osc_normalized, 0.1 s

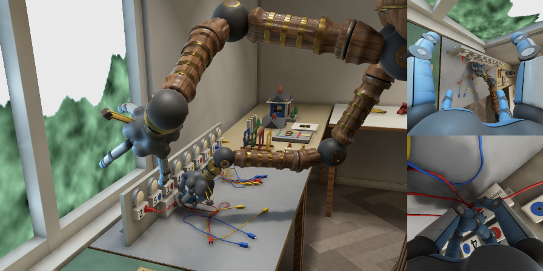R 822 14 41, 66 3 -75, 75 3 66, 0, tips 0 18 151, 13 -3 178, 0 -24 110, -13 -4 176. L 704 455 439, 61 -61 -51, 56 -13 82, 195, tips 0 110 179, 110 0 179, 0 -110 179, -110 0 179. Base. Camera 187 1275 747, 37 -88 -29, -93 -38 -3

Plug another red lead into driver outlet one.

[0.000, 0.000, 0.000, 0.000, 0.000, 0.000, 1.00, 0.000, 0.002, -0.010, 0.087, -0.011, 0.039, 0.000, 0.000, 0.000, -0.083, -0.011, 0.037, 0.000, 0.000, 0.000, 0.000, 0.000, 0.000, -1.00, 0.000, 0.000, 0.000, 0.000, 0.000, 0.000, 0.000, 0.000, 0.000, 0.000, 0.000, 0.000, 0.000, 0.000, 0.000]
